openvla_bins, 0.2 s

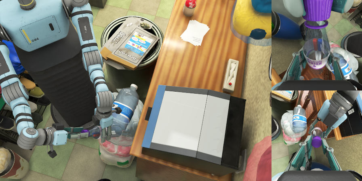R -231 185 1061, 67 6 74, 73 15 -67, 30. L -154 197 1152, -13 70 70, -54 -64 55, 55. Camera 1100, 1 -43 -90

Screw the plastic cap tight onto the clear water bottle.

128 128 128 184 133 189 0 128 128 128 128 128 128 97
